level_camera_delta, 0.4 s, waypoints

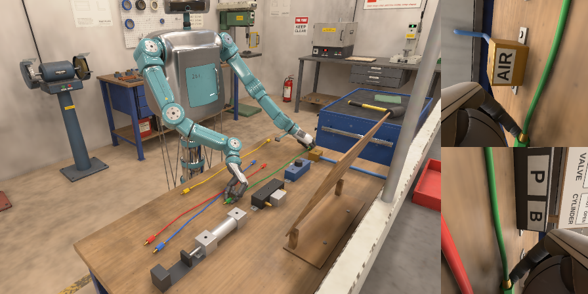R 24 641 854, -50 67 -54, 71 -3 -70, 7, tips 14 31 124, 15 63 126, 6 43 74. L 461 640 1290, 47 77 43, -70 4 71, 7, tips 13 -31 124, 15 -63 126, 6 -43 74. Base. Camera 653, -1 44 90, 100 2 0

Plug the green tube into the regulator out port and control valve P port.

R500502500500500500493t502511497i502487496m500500498 L500503501500499500493t503489497i502512497m500500498 B500500500
